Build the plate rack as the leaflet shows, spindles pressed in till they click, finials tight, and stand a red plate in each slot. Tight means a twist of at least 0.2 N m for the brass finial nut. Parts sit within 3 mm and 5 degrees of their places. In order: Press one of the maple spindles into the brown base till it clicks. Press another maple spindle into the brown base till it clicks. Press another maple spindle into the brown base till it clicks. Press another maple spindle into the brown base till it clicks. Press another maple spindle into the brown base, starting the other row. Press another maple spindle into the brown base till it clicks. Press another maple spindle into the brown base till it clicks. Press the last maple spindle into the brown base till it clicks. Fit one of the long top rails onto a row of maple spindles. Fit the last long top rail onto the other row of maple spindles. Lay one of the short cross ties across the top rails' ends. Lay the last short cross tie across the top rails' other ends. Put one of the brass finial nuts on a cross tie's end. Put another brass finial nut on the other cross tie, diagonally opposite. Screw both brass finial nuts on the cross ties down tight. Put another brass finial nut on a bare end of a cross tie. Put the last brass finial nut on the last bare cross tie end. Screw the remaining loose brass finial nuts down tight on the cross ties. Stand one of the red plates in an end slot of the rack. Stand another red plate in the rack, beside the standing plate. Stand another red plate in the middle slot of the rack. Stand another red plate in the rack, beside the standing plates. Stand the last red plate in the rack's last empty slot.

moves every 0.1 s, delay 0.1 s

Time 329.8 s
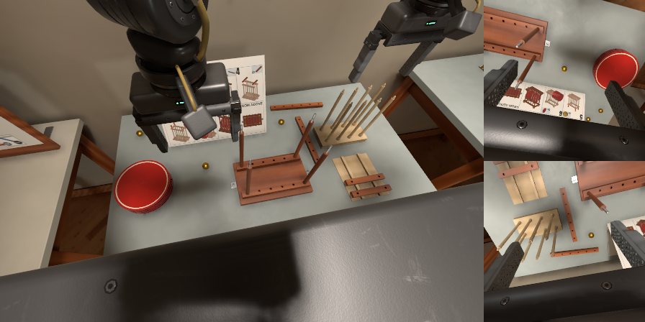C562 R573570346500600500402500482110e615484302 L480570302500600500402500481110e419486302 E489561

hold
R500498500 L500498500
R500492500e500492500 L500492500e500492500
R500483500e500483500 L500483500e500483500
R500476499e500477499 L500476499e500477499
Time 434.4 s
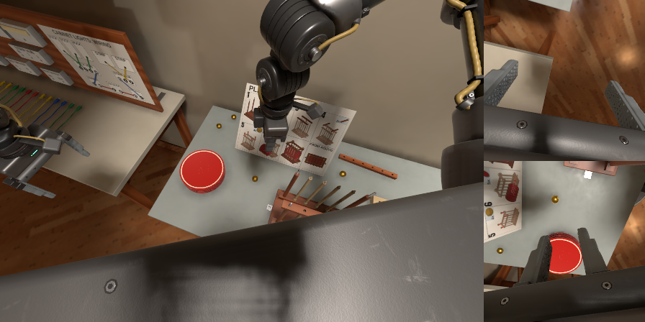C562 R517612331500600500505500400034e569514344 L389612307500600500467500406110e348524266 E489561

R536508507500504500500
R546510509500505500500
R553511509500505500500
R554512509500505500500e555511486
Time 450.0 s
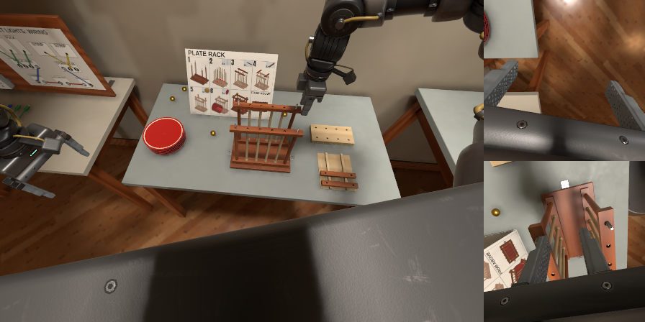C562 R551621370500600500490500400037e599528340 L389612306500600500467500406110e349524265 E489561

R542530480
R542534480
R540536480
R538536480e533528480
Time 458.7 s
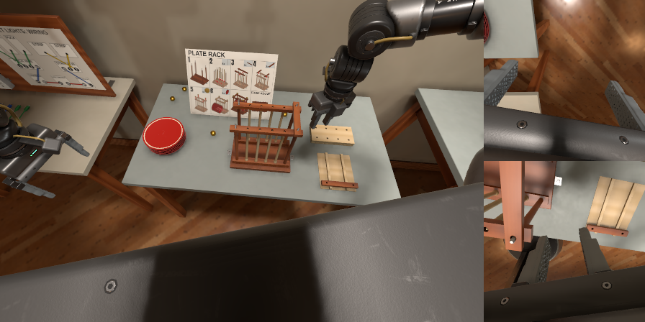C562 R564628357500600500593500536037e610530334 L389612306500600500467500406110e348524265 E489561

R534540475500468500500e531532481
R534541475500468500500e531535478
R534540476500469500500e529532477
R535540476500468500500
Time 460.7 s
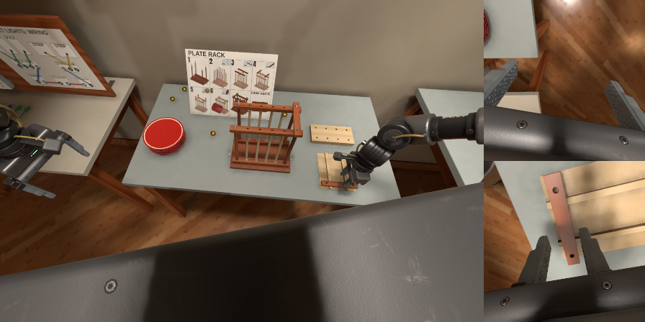C562 R602683332500600500509500600037e636565310 L389612306500600500467500406110e348524265 E489561

R500526500
R500519500500500500463
R500511500
R500505500
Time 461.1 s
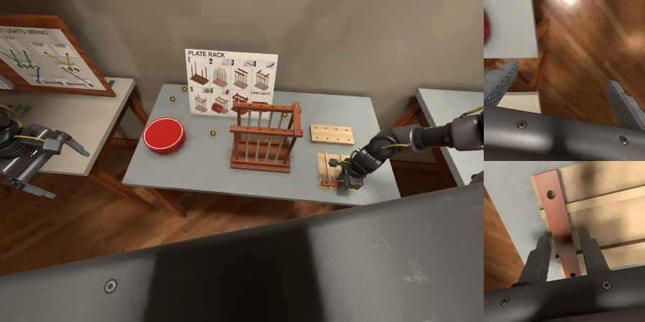C562 R602693332500600500509500600029e632572313 L389612306500600500467500406110e348524265 E489561

hold
hold
R500501500
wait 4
R500489500
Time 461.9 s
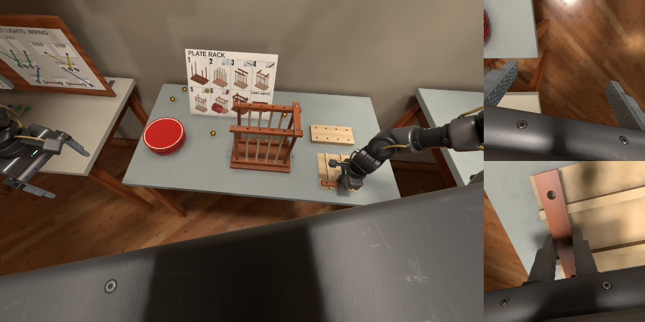C562 R602694332500600500509500600021e632573313 L389612306500600500467500406110e349524266 E489561

R499476500500501500500
R493461503500505500500e511475496
R486452505500509500500e508473499
R480447508500513500500
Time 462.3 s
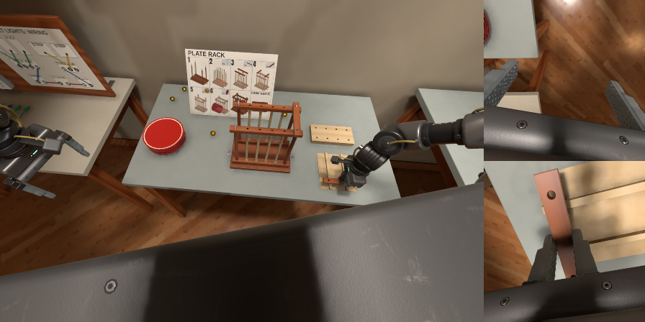C562 R601685333499600500512500599021e635567311 L389612306500600500467500406110e348524265 E489561

R476447509500516500500
R475448510499517500500
R475449510499517499500
R474449511499517499500
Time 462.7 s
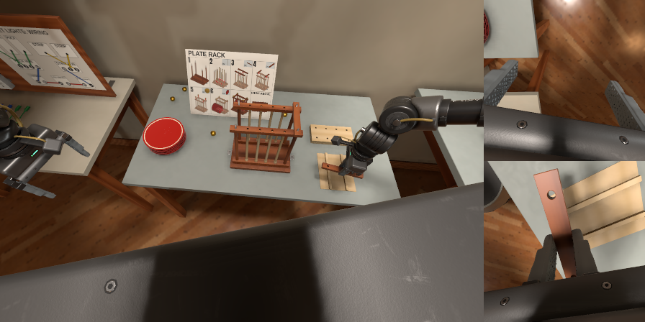C562 R592664336499600501532499595021e636558312 L389612306500600500467500406110e349524266 E489561

R474449510499517500500e489476516
R474448510499517500500e487473517
R474448510499517500500e484468518 Le501499500
R473449510499518500500e479463519
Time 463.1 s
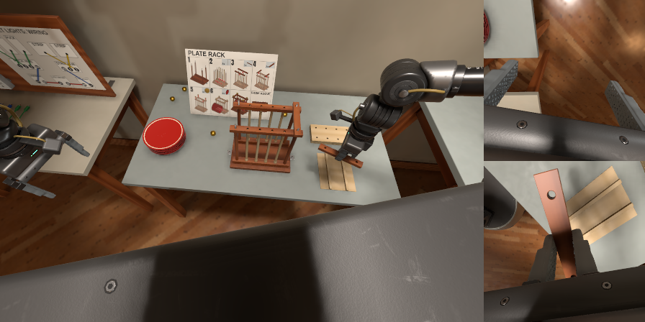C562 R582643340499600501554500584021e632549318 L389612306500600500467500406110e348524265 E489561

R471451511500518499500e475458520
R465457514500518499500e468460523
R458469516499518500500e461463525
R451482519499518500500e453475529
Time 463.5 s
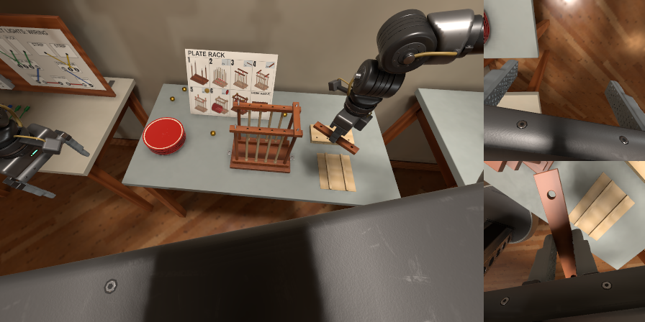C562 R569623345500600501573499568021e622532326 L389612306500600500467500406110e348524266 E489561

R447491521500518500500e448486530
R446499521500517500500e449495528
R447500521500517501500e448499524
R447500521501517501500
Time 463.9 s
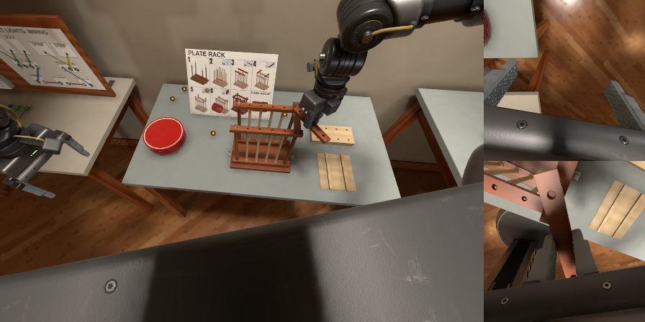C562 R549618353500600500588500547021e602525338 L389612306500600500467500406110e349524265 E489561

R446499521501517501500
R445499521501517500500
R446499521500517500500
R446500521500516500500
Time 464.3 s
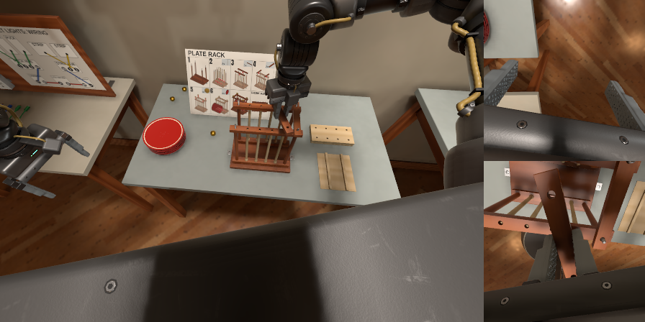C562 R526618362500600500597500524021e580526345 L389612306500600500467500406110e348524266 E489561

R446500521500516500500
R448502521501516500500
R452504519501516501500
R466510513501511501500
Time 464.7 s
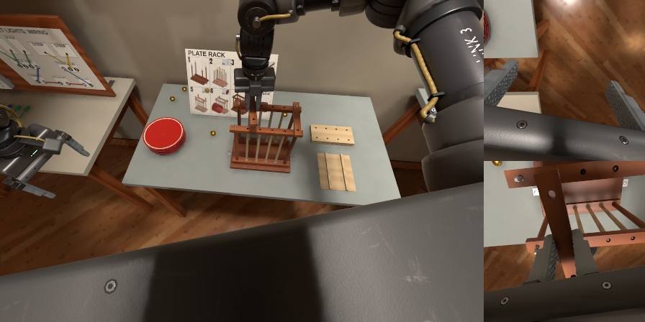C562 R505618370500600500600500501021e557529348 L389612306500600500467500406110e349524265 E489561

R481514508501506500500
R494512503
hold
hold
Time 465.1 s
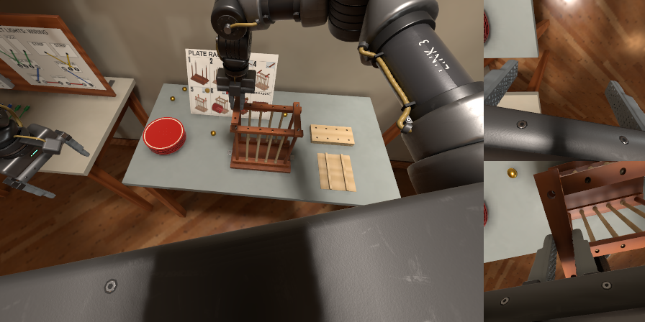C562 R495623374500600500600500490021e546534347 L389612306500600500467500406110e349524265 E489561

hold
hold
R500504500
R500508499
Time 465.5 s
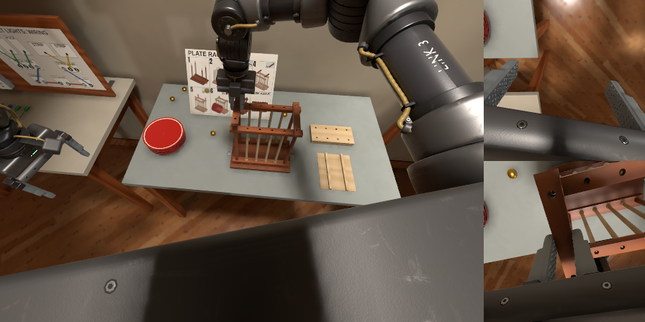C562 R494623374500600500600500490021e546534348 L389612306500600500467500406110e349524266 E489561

R500510499
R500509499
R501509500e498503500
R500510500
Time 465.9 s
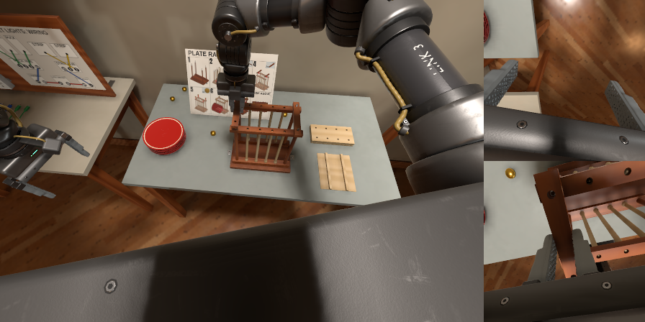C562 R494627374500600500600500490021e546537348 L389612306500600500467500406110e349524265 E489561

R500511500
R500511499
R501507500
hold
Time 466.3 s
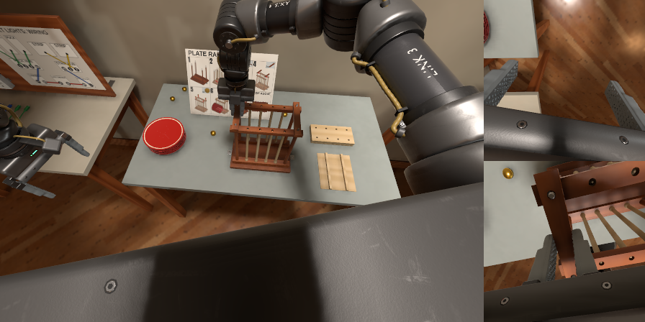C562 R495631374500600500600500490021e545539348 L389612306500600500467500406110e349524265 E489561

hold
hold
R500501500500500500513
hold
hold
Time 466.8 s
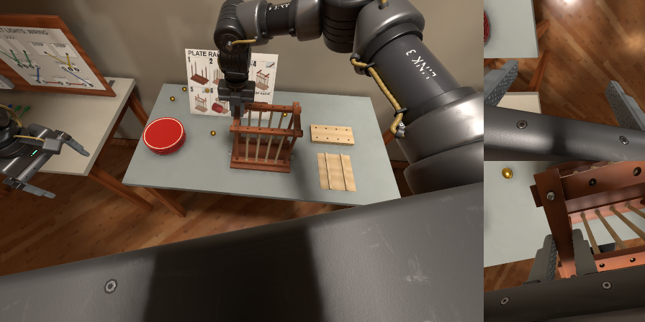C562 R495631374500600500600500490021e545539348 L389612306500600500467500406110e349524266 E489561

hold
R500497500
R500489500
R500478500
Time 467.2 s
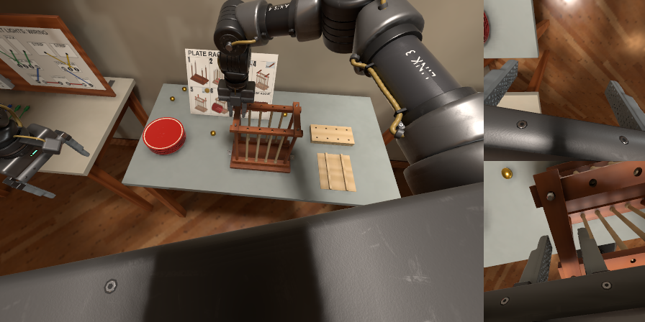C562 R494631374500600500600500490034e545539348 L389612306500600500467500406110e349524265 E489561

R499465498
R498457495e500463494
R498463494e499464493
R498474494e499477495
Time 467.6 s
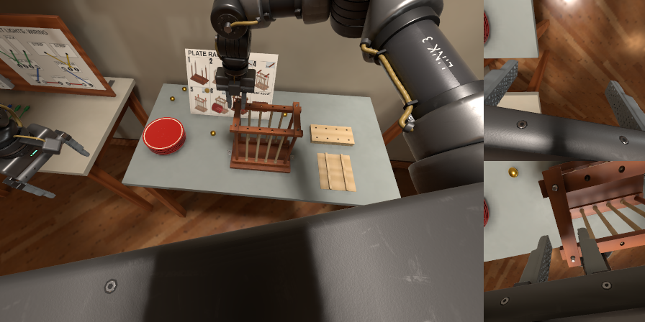C562 R494619373500600500600500490034e546530347 L389612306500600500467500406110e349524265 E489561

R499487496
hold
hold
hold
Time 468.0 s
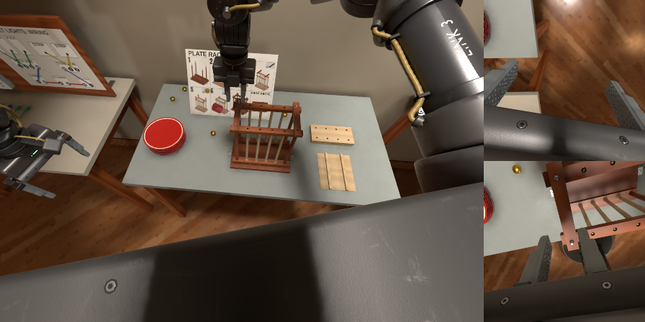C562 R494612372500600500600500490034e546524346 L389612306500600500467500406110e349524266 E489561

hold
B503500504
B513500515
B526501532
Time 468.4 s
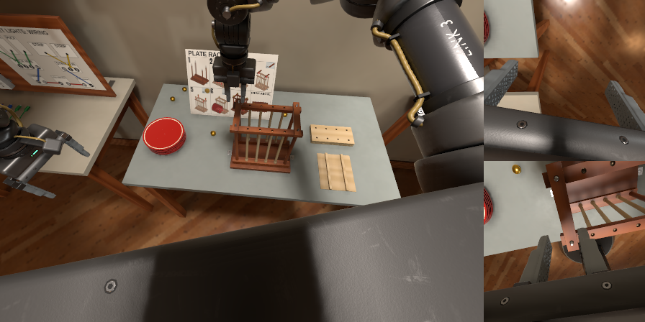C562 R494612372500600500600500490034e546524346 L389612307500600500467500406110e348524266 E489561

R497502504 L498502503 B539502549
B548503559
L495503503 B554503565
R497500500 B557504569
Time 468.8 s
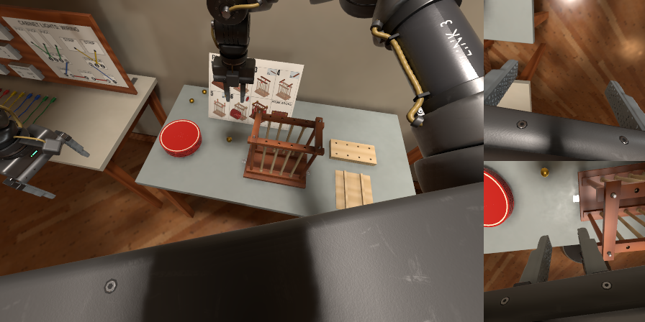C562 R493612372499600500600501490034e545524346 L388612306500600500467500406110e348524265 E489561

B555504567
R500498497 B551503561
B542502548
B531501537
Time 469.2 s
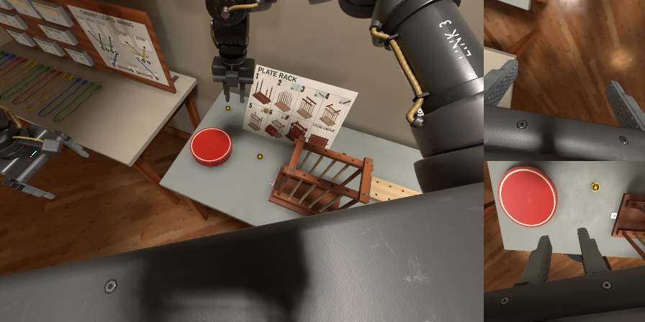C562 R493612372500600500600500490034e546524345 L389612306500600500467500406110e349524264 E489561

R503499498 B517501521
L503498497
R505497495 L504497496
hold
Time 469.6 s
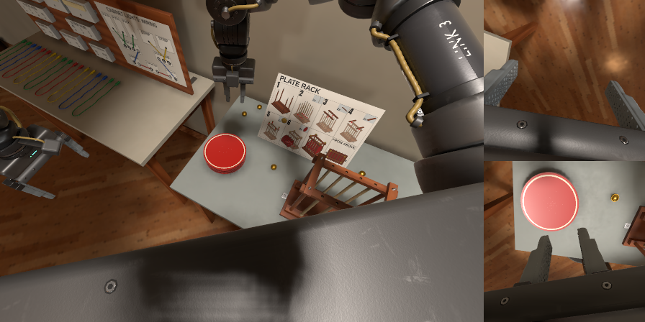C562 R494613371500600500600500490034e547524344 L389613306500600500467500406110e350524264 E489561

hold
hold
hold
hold
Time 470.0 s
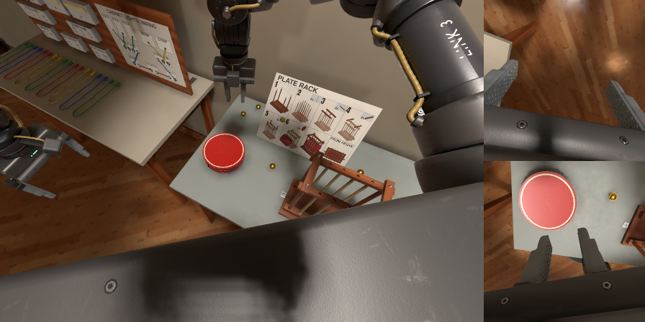C562 R493612372500600500600500490034e546524346 L389612306500600500467500406110e348524266 E489561

hold
hold
hold
R511503499500503500511
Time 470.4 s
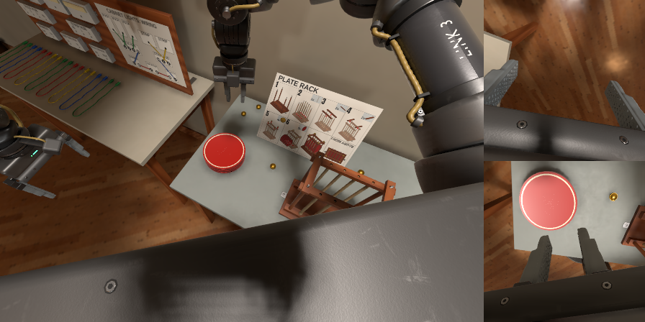C562 R494612372500600500600500490034e546524346 L389612306500600500467500406110e348524266 E489561

R523506497500506500500
R539509493500510500500
R551510491500513500500
R557511490500515500500
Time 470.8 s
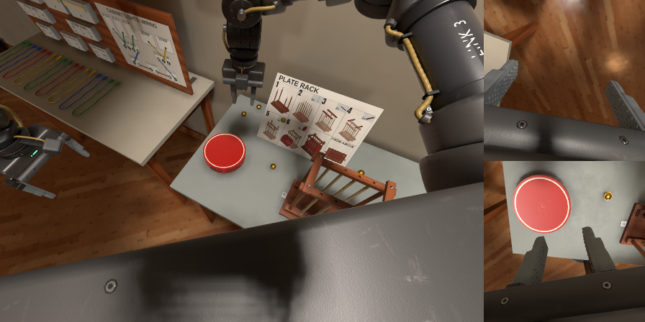C562 R502614370500600500598500483045e556525347 L389613306500600500467500406110e349524265 E489561

R557512490500515500500
R555513490499514500500e555506494
R555513490499514500500
R555512490500515500500
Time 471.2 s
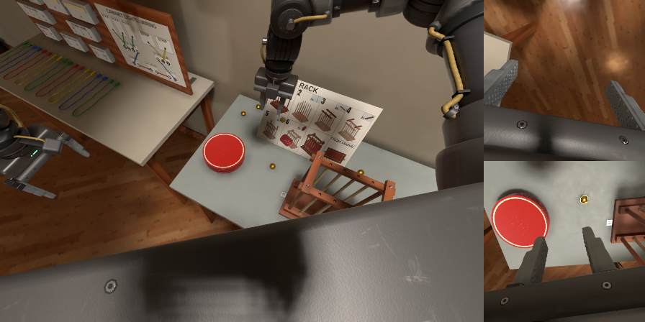C562 R525619366500600501593501463045e578528346 L389612306500600500467500406110e348524265 E489561

R556512489500515500500
R557512489500515499500
R557512490499515499500
R556512490499515500500e546508477
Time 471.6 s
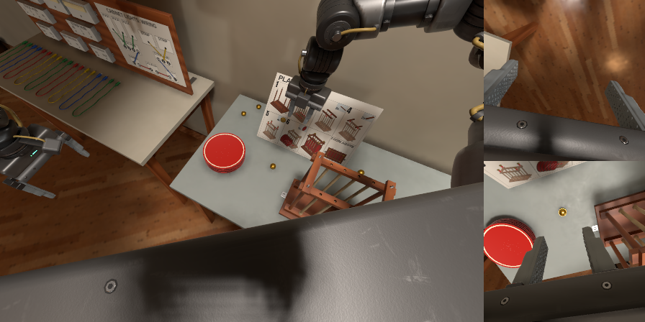C562 R548624362500600501583501444045e599532340 L389612306500600500467500406110e349524265 E489561

R555513490500514500500e545507474
R556512490500514500500
R556512490500515500500
R556512490500515500500
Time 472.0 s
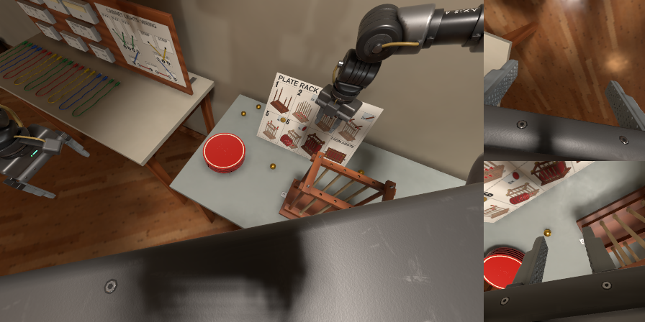C562 R571629358500600500569500428045e618536330 L389612306500600500467500406110e349524265 E489561

R555513490500514499500
R555512490500514499500
R555512490500515500500e529509466
R555513490500515500500e526507467
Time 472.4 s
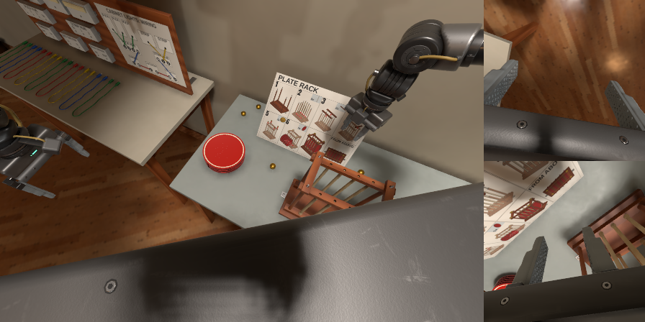C562 R593634354500600500553500415045e633541316 L389612306500600500467500406110e348524265 E489561

R554515490500515500500
R552522490500515499500
R547529492500516499500
R540538494500516499500
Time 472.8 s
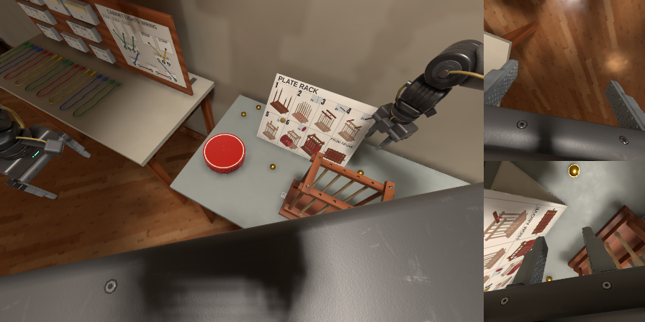C562 R615642350500600500534500406045e643545304 L389613306500600500467500406110e348524266 E489561

R532545495500516500500
R526550495501514500500
R521549496501512500500
R514540497501509500500
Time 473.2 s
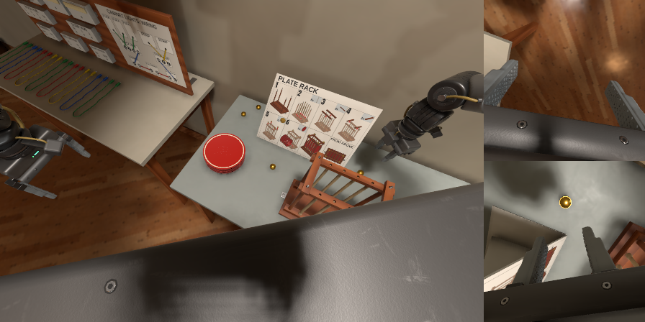C562 R630660348500600499512499401045e644552302 L389613306500600500467500406110e349524266 E489561

R507528499500505500500
R502515499500502500500
hold
R499500500
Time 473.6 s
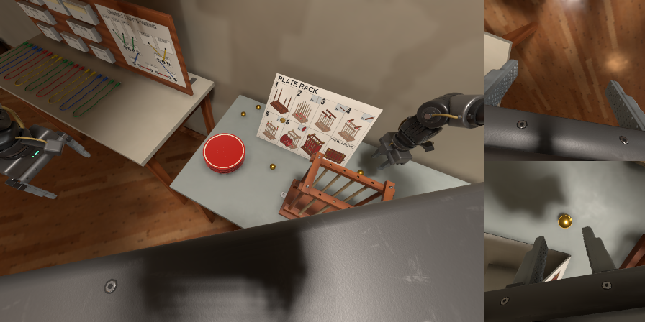C562 R634672347500600499504499400045e641558305 L389613306500600500467500406110e348524266 E489561

hold
hold
R498510500
R495521500
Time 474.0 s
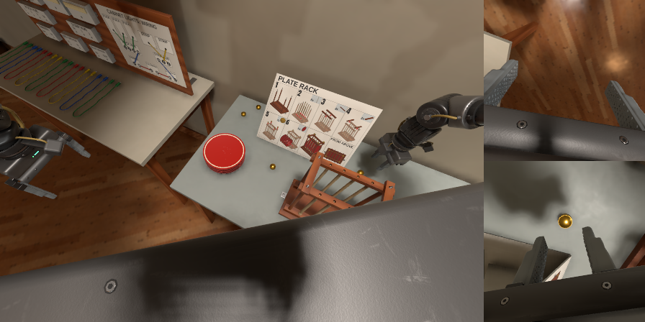C562 R634672347500600500503500400045e641558305 L389613306500600500467500406110e349524266 E489561

R493533500501500499500
R492539501
R494540500
R497535500
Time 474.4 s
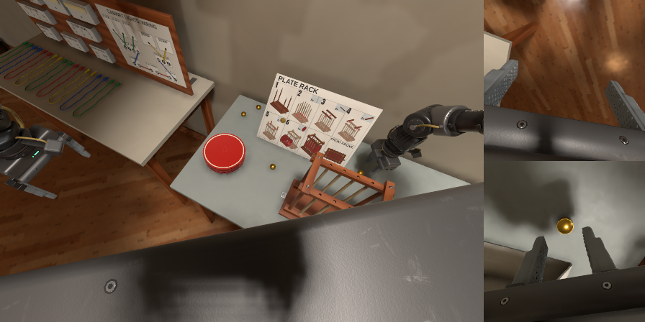C562 R632684347501600500503500400045e637565309 L389613306500600500467500406110e349524266 E489561

R499526500
R500519500500500500460
R500510500500500500460
R500505499500500500460
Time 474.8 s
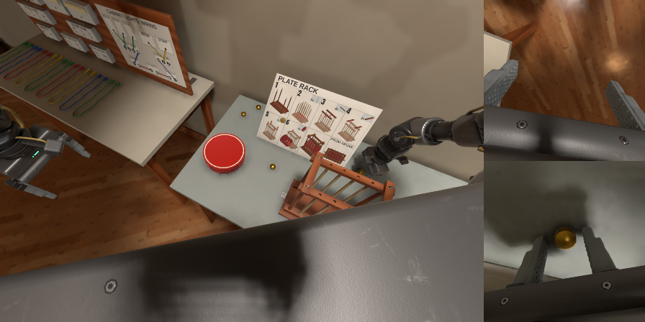C562 R631696347500600500503500400045e632574313 L389613306500600500467500406110e348524266 E489561

hold
R500500500500500500470
hold
hold
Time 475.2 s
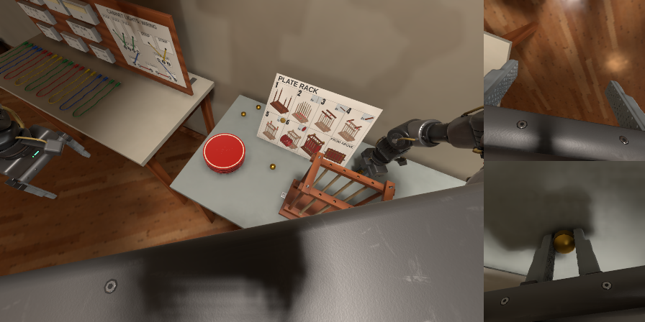C562 R631697347500600500503500400025e631575313 L389613306500600500467500406110e349524266 E489561

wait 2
R500490500
R500477500
R500462501
R499452501e518466490
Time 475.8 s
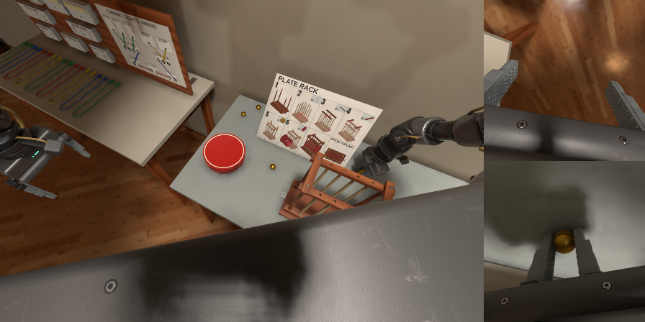C562 R631693347501600500503500400025e633572312 L389613306500600500467500406110e348524265 E489561

R498446502
R497445503
R497445504
R497445505
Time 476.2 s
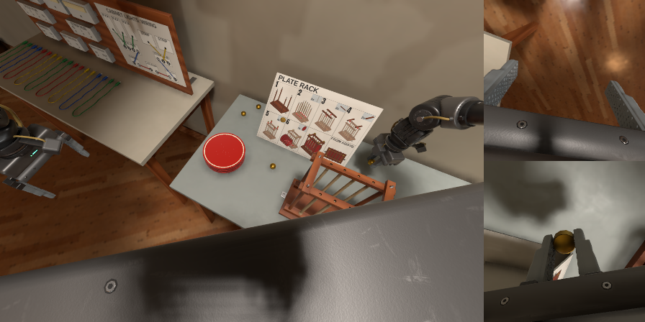C562 R630672348500600501503501400025e641558306 L389612306500600500467500406110e349524265 E489561

R497445505
R497446504
R497446504
R497446505
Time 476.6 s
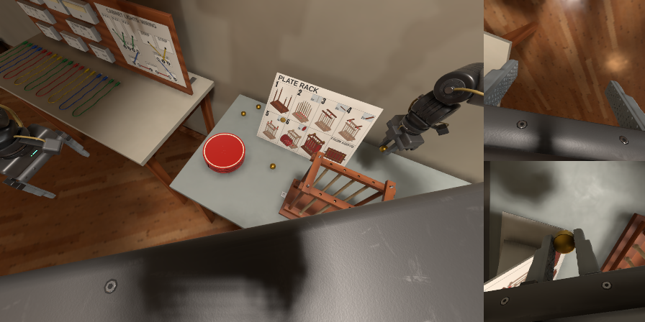C562 R629649350500600501503501400025e645549299 L389612306500600500467500406110e348524265 E489561

R494446510e499482501
R491449515e494480510
R485457525e487476521
R480464534e479471531
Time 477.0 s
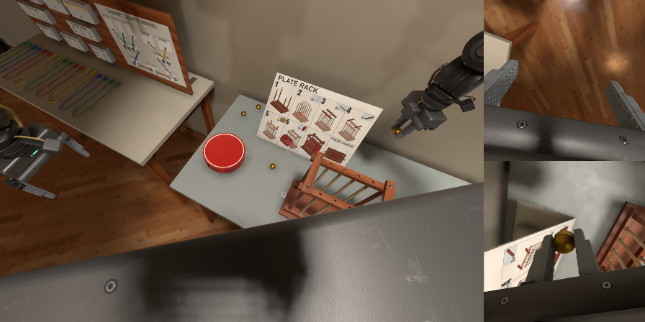C562 R627628354500600501503501400025e645543299 L389612306500600500467500406110e348524266 E489561

R478471540e473472536
R478476541e470475536
R482484532e474481528
R487488522e481486519
